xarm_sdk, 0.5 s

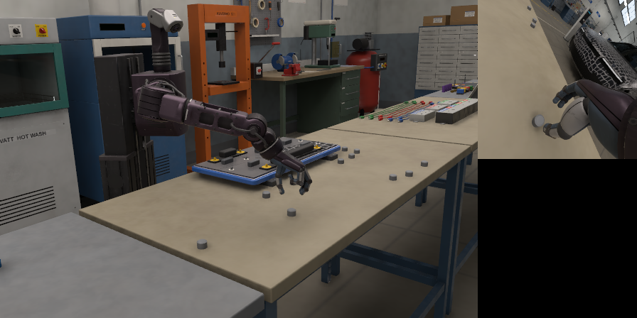R 538 -422 71, 0 0 -100, 99 17 0, 39, tips 13 13 104, 20 65 105, 5 65 105, -9 34 55, -18 33 50. Base. Camera 611 -1561 468, -18 95 -26, 98 18 -3
arm.set_servo_cartesian([537.9, -421.9, 71.2, -180.0, 0.0, 99.7])
arm.set_gripper_position(410)
arm.move_thumb(12.7, 13.3, 104.0)
arm.move_index(19.7, 65.0, 104.8)
arm.move_middle(5.4, 64.6, 104.8)
arm.move_ring(-8.8, 34.3, 55.2)
arm.move_little(-18.3, 32.5, 50.2)
base.move(0.0, 0.0, 0.0)

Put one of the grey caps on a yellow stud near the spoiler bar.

arm.set_servo_cartesian([537.1, -422.0, 46.2, -180.0, 0.1, 99.7])
arm.set_gripper_position(364)
arm.move_thumb(12.7, 16.3, 104.0)
arm.move_index(19.7, 63.5, 104.8)
arm.move_middle(5.4, 63.8, 104.7)
arm.move_little(-18.0, 32.5, 50.3)
